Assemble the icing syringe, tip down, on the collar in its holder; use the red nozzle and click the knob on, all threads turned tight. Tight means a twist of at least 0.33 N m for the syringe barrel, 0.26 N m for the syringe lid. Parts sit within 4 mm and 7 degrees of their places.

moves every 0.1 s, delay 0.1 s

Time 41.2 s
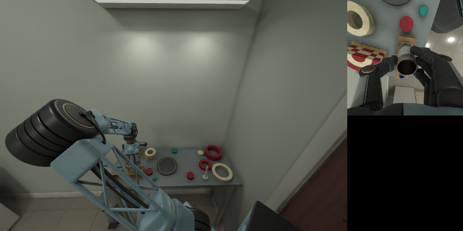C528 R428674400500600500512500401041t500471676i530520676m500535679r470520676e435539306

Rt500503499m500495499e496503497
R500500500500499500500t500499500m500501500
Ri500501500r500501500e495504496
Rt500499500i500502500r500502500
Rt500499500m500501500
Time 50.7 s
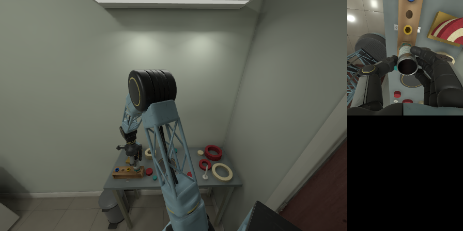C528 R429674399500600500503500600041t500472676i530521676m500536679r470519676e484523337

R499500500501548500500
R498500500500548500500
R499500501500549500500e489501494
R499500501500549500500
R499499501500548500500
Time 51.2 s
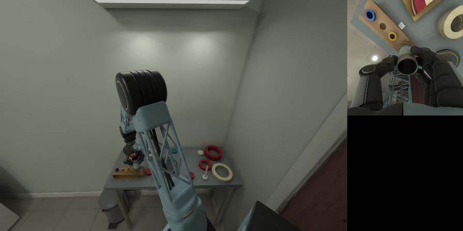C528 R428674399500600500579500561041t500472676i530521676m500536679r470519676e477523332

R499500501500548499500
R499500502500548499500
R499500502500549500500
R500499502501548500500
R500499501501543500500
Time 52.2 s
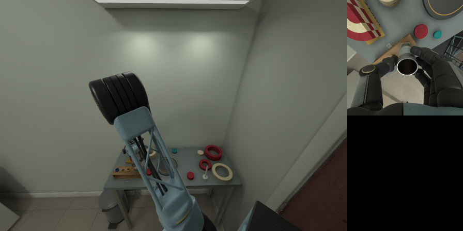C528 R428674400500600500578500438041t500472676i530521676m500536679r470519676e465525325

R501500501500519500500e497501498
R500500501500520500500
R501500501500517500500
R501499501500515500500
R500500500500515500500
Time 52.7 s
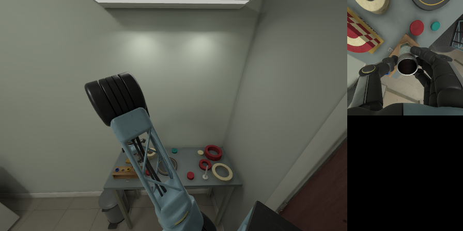C528 R428674400500600500558500418041t500472676i530521676m500536679r470519676e463526324

R500500500500515500500e483504489
R501500500500515500500e472508481
R500500500501515500500e466511477
R501500500501515499500e464515476
R501499501500515499500e461518475
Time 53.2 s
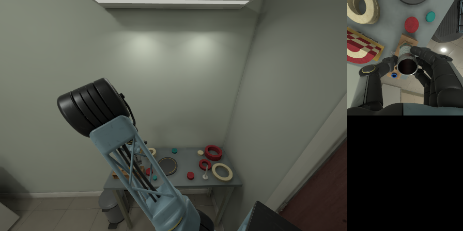C528 R428675400500600500533500406041t500472676i530521676m500536679r470519676e453529318

R500499500500512500500t500512497i500500501m500479495e470516481
hold
hold
hold
Rt500511497m500483496r500501500
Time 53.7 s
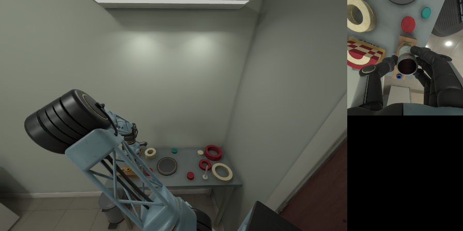C528 R428674400500600500520500402041t500471676i530521677m500536679r470519676e442534310

Rt500508498m500487497
Rt500503499m500496499e496502497
R500499500500499500500t500499500m500501500
Ri500501500
Rt500499500i500502500r500501500e497502498
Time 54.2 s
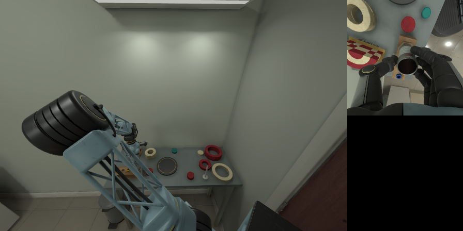C528 R428674400500600500521500402043t500470676i530521677m500537679r470520676e441535310

Rt500499500m500501500r500502500
R499500500t500497500i500504500m500503500r500504500
Rt500493500i500509501m500506500r500510501
R501500500500498500500t500490499i500514500m500508499r500514501
R500500500500488500500t500489500i500515501m500509499r500516502e493504495
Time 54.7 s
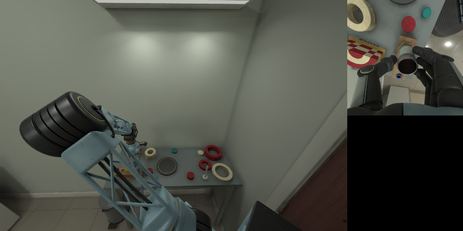C528 R428674400500600500522500402053t500465676i530528678m500541679r470527677e440535309

R499500500500475500500t500489500i500514500m500509499r500515501e493504495
R498500499500462500500m500505500
R500500499500453500500m500502500r500506500
R501500499500449500500m500499500
R499500498500448500500i500501500m500498500
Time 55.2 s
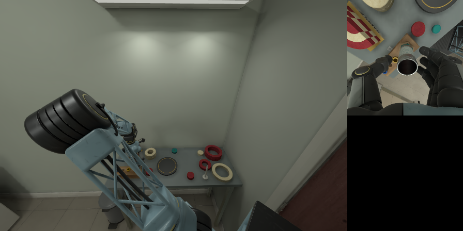C528 R428674400501600500573500432073t500454676i530544678m500550678r470544678e442534310

R499500498500449500500m500497500
R500499498500450501500m500497500
R501499498500450501500m500497500
R500499498500450500500m500497500
R501500499500451500500
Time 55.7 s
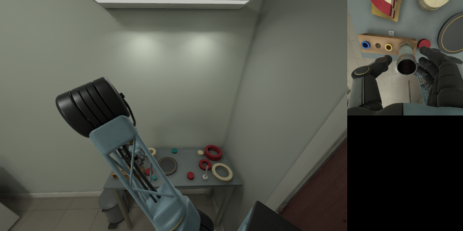C528 R428674399500600501599500517070t500453676i530544678m500547678r470544678e454528316

R501500499499451500500
R502500499499451500500t500501500i500499500r500499500
R502499499500455500500t500504500i500496500m500496500r500496500
R501500499500463500500t500508500i500493500m500493500r500492500
R501500499500477500500t500511500i500490500m500490500r500490500
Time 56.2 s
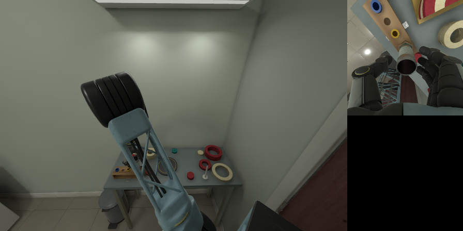C528 R428674399500600500558500582067t500454676i530543678m500545678r470544678e463525322

R501500500500490501500t500512500i500489500m500488500r500489500
Rt500512500i500488500m500488500r500488500
Rt500503499i500499500m500497499r500499500
Rt500502499i500502500r500501500
Rt500507497i500500499m500496498r500500499
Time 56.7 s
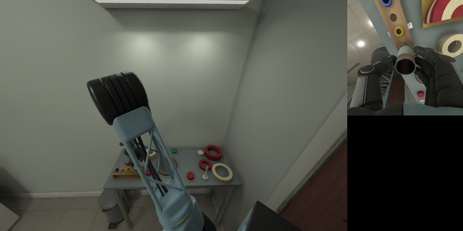C528 R428674398499600501539500592044t500466676i530531678m500534679r470530678e465524323

R500500500t500513496i500495498m500492498r500495498
hold
Rt500513497i500494499m500488498r500494499
R500499500500508500500m500486498r500495500
R500499500500518500500i500496500m500484497
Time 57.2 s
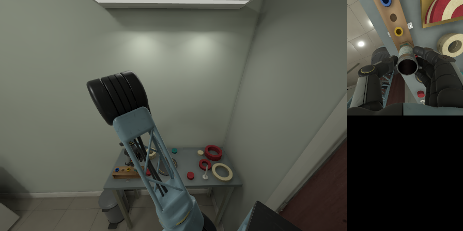C528 R428674398499600501540500592041t500472674i530526676m500536678r470526676e465525323

R499500500500529500500i500497500m500482496r500497500
R498500500499539500500t500510497i500497500r500497500
R498500500499539500500t500511497
R499500501500531500500
R500500501500519500500
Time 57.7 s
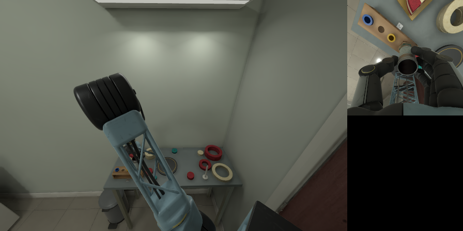C528 R428674399500600500583500555041t500472675i530522676m500536679r470521676e460526320

R500500500500508500500
Rt500512497i500499500m500481496r500499500
R500499500500501500500
hold
Rt500513496i500498500m500480496
R500500501500506500500t500519493i500495498m500477494r500496498e494502497
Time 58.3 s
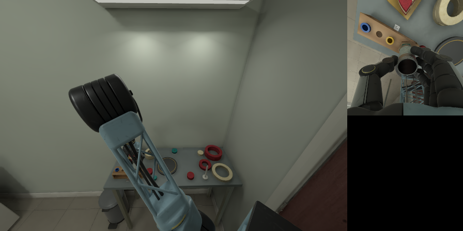C528 R428674399500600500589500546041t500472675i530521676m500536679r470520676e458527319

R500500501500514500500t500520493
R499500501500523500500t500521493i500495499m500476494r500496499
R500500501500530500500i500497500m500475494
R500500501500530500500
R500500501500526500500m500473493
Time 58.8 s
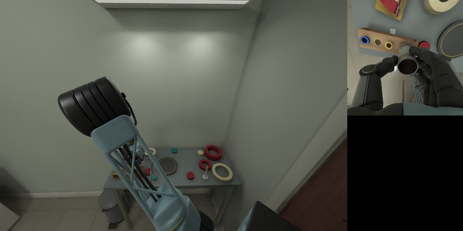C528 R427674399500600500599500514040t500473675i530517675m500537679r470517675e454528317

R501500501500517500500
R501500500
Rt500519493i500502500m500472492r500497499
hold
Rt500517494m500478494
Rt500508498i500500501m500489498r500499500
R501499500t500499500i500499500m500500501r500501500
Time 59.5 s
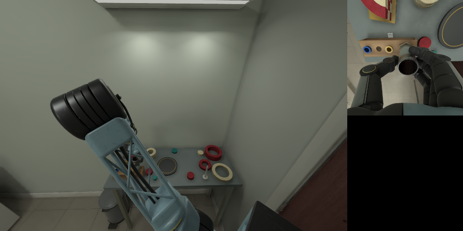C528 R427674399500600500600500496040t500473675i530517675m500537680r470517676e452529315

Ri500499500m500501500
Ri500501500r500501500
Rt500500499i500502500m500500499r500501500
Rt500499500i500503500m500501500r500502500
Rt500494500i500509501m500505500r500508501
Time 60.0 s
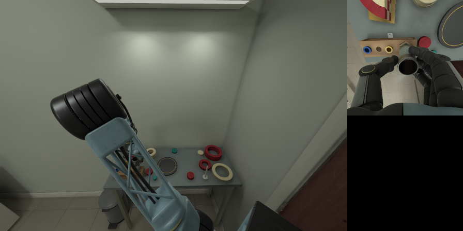C528 R428674399500600500600500495045t500471675i530517675m500539680r470519676e452529315

Rt500489500i500520502m500508499r500518501
Rt500486500i500524502m500508498r500520501
Rt500487500m500508498r500517501
Rt500489500i500512501m500508499r500512501
Rm500505500
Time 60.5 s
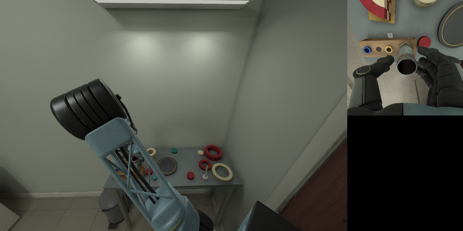C528 R428674399500600500600500494065t500459675i530540677m500547678r470539677e452529315

Rm500501500
R500495500m500498500r500502500
R500488500t500501500i500499500m500499500r500499500
R502475500t500505500i500496500m500496500r500496500
R504465499t500508500i500492500m500493500r500492500
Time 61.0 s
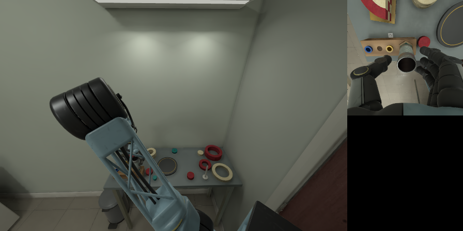C528 R428671399500600500600500494075t500452675i530545678m500551678r470545678e453528314

R512464499500498499500t500511500i500490500m500490500r500489500
R523472498500496499500t500512500i500488500m500489500r500488500
R536484498499495498500t500511500i500488500m500489500r500488500
R549495497499494497500t500511500i500494500m500489500r500495500
R557502497500493497500t500504500i500495500m500488500r500495500
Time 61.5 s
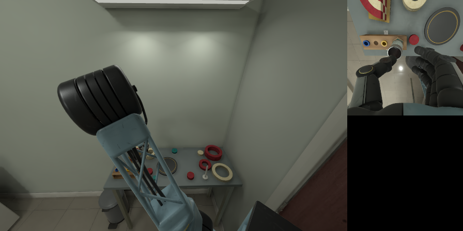C528 R439657399502600500600498500047t500467676i530530678m500537678r470530678e465521309

R560505497500492497500t500504500i500496500m500490500r500496500
R562505496500492497500t500503500m500495500
R561505496500492496500t500501500i500499500m500500499r500499500
R561505496500492496500t500505499i500497499m500498499r500498499
R561505496500492497500t500501500i500499500m500498500r500499500
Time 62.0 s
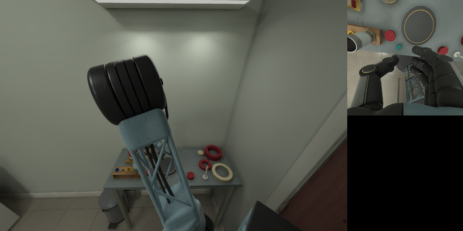C528 R468659397506600501599494513032t500472676i530526678m500527678r470525678e479516309

R561505497501492497500t500503499i500498499r500498499
R561505496501493496500t500499501i500501501m500500501r500501501
R560505496501493496500i500501500m500500501
R560505496501492497500
R561505497501492497500m500499500
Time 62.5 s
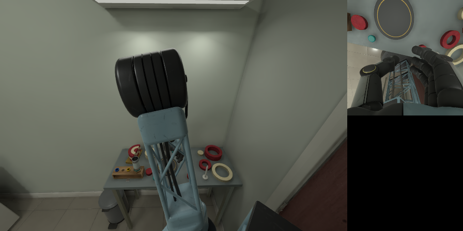C528 R503662395511599504595489528030t500473676i530525678m500526678r470526678e490513309

R561506496501492496500
R560505497501493496500
R561505496501493496500
R560505497501492497500
R558505497501492497500e502503515
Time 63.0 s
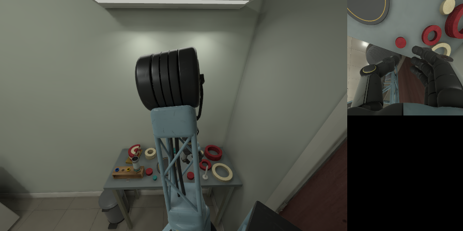C528 R535665393515599507590484541029t500472676i530525678m500525678r470526679e498512313

R552504497501494497500e499504516
R544504497501495497500e503503514
R534503499501496498500e507502511
R523502499501497498500e505501507
R511501500
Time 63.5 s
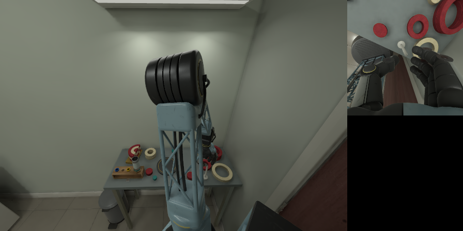C528 R558667392517598510585480550029t500472676i530525678m500525678r470526679e502513320

hold
R501500500
hold
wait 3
R500505501
R500511501
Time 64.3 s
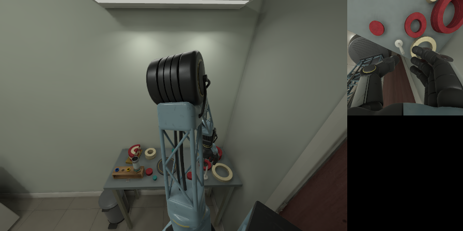C528 R560667392518598511584479550029t500472676i530525678m500525678r470526679e503514321

R501519501
R501525501
R500525500
R500520500t500502500i500499501m500497500r500497500
R500513500t500506500i500496501m500494500r500494500
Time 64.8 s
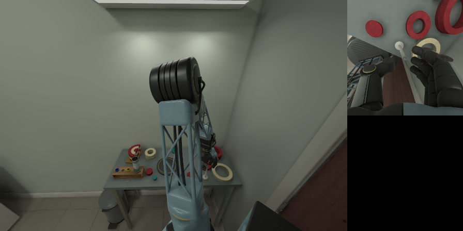C528 R560677392518598510584479550029t500472676i530525678m500525678r470526679e502517331

R500508500i500495500
R500504500t500506500i500494500m500494500r500494500
Rt500506500i500494500m500494500r500494500
Rt500506500i500494500m500494500r500494500
Rt500506500i500494500m500494500r500494500
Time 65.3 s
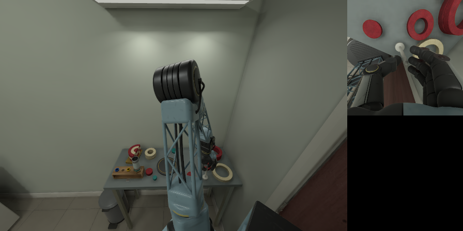C528 R560681392518598511584479550015t500479676i530519679m500518678r470518679e504519335

Rt500506500i500494500m500494500r500494500
Rt500500499i500494499m500499499r500494499
Ri500494499r500494499
Rt500503499i500499500m500496499r500499500
Rt500507498i500499499m500495498r500499499
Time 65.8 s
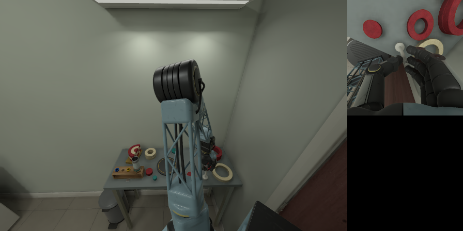C528 R560681392518598511584479550010t500482676i530510678m500515679r470510678e504519335

Rt500510497i500499499m500493498r500498499
Rt500510497i500498499m500493498
Rm500492497r500498499
Rm500491497
hold
